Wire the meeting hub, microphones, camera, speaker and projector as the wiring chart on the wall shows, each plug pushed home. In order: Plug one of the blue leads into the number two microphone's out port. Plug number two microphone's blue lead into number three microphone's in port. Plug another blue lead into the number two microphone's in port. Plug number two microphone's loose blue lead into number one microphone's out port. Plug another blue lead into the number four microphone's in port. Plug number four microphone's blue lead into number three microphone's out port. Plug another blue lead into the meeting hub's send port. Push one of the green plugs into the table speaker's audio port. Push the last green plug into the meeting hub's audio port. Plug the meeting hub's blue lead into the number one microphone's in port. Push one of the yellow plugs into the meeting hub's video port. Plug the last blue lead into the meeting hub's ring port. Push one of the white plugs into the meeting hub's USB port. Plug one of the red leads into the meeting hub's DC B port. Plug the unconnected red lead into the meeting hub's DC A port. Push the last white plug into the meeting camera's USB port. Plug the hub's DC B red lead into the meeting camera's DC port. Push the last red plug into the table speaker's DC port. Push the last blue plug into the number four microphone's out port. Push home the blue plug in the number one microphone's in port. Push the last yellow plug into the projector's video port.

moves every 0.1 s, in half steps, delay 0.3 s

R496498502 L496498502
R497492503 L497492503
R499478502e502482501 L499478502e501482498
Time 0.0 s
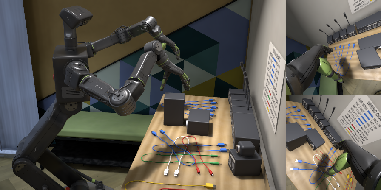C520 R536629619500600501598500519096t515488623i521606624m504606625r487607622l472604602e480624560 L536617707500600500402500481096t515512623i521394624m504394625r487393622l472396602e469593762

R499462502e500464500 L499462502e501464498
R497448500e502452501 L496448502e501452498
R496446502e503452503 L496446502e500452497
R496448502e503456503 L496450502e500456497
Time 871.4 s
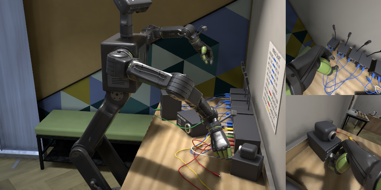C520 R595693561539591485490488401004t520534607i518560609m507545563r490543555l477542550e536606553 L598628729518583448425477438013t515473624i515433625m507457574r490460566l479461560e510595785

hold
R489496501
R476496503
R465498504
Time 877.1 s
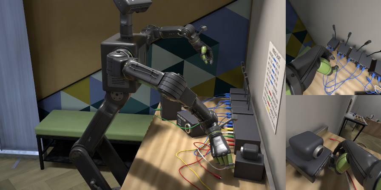C520 R591689542538590481489484402005t519532608i518559609m507545562r490544555l478542550e527602543 L598628729518583448425477438013t515473624i515433625m507457574r490460566l479461560e510595785

Rt503530477i507472476
Rt503530477
Rt502527481i506474479
Rt501523485i505476483m500501498r500501499l500500499
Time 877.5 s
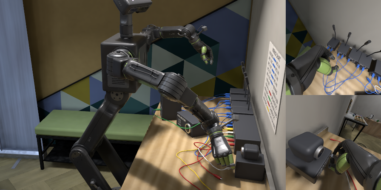C520 R592689541539590481489484402005t519532607i518559609m507545562r490544555l478542550e528602543 L598628729518583448425477438013t515473624i515433625m507457574r490460566l479461560e510595785

Rt501518488i504480486r500501498
R498498499t500514491i503483490r500500499
R503498497m500500501
R505498497
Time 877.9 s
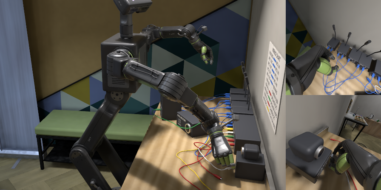C520 R592689541539590481489484402004t519533608i518560609m507545562r490544555l478542550e528602543 L598628729518583448425477438013t515473624i515433625m507457574r490460566l479461560e510595785

Rt501516490i503482488r500500501l501500501
R503498500t501519488i504480486
Rt502522485i505477483
Rt501518489i504480487
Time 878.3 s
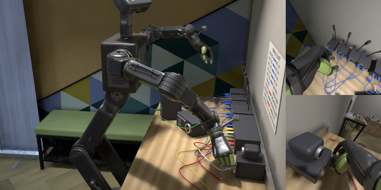C520 R593689541538590481489484402005t519532607i519559609m507546562r490544554l478542549e528602543 L598628729518583448425477438013t515473624i515433625m507457574r490460566l479461560e510595785

Rt501515492i504484490
hold
hold
hold
